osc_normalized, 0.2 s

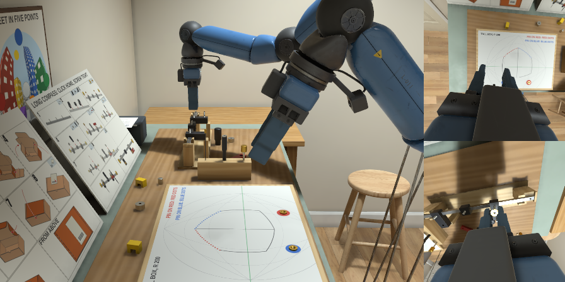R 594 -475 138, 0 0 -100, 0 -100 0, 16. L 434 244 250, 47 -6 -88, -14 -99 0, 40. Base. Camera 487 875 475, 3 -95 -32, -100 -3 -1

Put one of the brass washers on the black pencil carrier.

[0.000, -0.001, -0.051, 0.000, 0.000, 0.000, 1.00, 0.000, 0.000, 0.000, 0.000, 0.000, 0.000, 0.15, 0.000, 0.000, 0.000]
